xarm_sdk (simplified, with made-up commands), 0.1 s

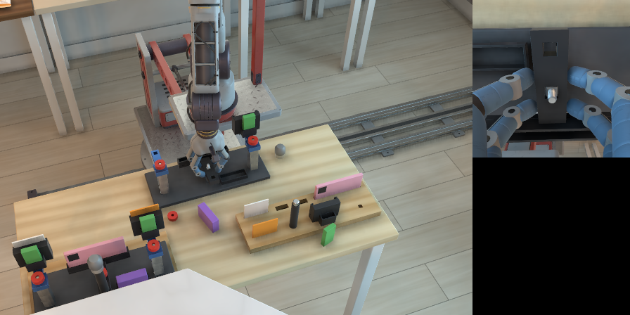R 624 -116 63, -3 -1 -100, 0 -100 1, 30, tips 18 -23 146, 18 23 146, -18 23 146, -18 -22 146. Base. Camera 1684 -419 1311, -63 23 -74, 35 94 0
arm.set_servo_cartesian([624.2, -115.9, 63.3, 179.4, 1.8, 0.1])
arm.set_gripper_position(200)
arm.move_thumb(18.2, -22.7, 145.8)
arm.move_index(18.4, 22.9, 146.3)
arm.move_middle(-18.4, 23.1, 146.1)
arm.move_ring(-18.4, -22.4, 146.4)
base.move(0.0, 0.0, 0.0)

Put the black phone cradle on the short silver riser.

arm.set_servo_cartesian([624.2, -115.9, 63.1, 179.4, 1.8, 0.1])
arm.set_gripper_position(237)
arm.move_thumb(18.2, -26.0, 145.8)
arm.move_index(18.4, 25.7, 146.3)
arm.move_middle(-18.4, 26.7, 146.1)
arm.move_ring(-18.4, -25.8, 146.4)
